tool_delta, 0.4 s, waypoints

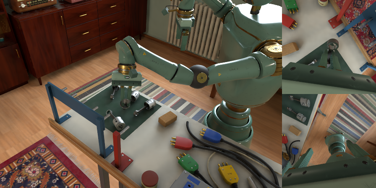R 197 467 978, 0 100 0, -5 0 100, 110. L -42 589 682, -3 92 -39, -100 -6 -7, 11. Camera 1606, 2 62 78, 100 -3 0

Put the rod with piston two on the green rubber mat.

R500500500 L451527492501468461489
